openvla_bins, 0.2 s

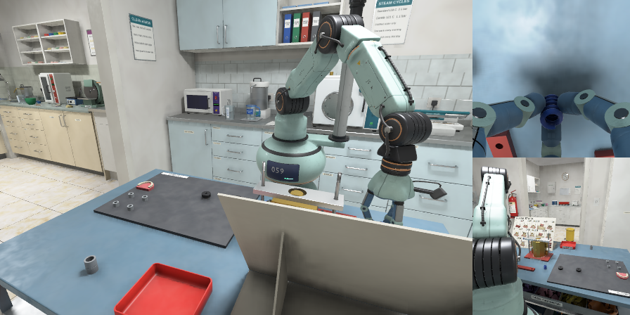R 372 174 610, 0 95 32, -87 15 -46, 14, tips 0 -15 146, 13 7 146, -13 8 146. Base. Camera 1262, 0 -95 -32

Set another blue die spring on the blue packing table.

129 140 132 128 128 128 1 128 128 128 128 128 128 128 128 128 128 128 128
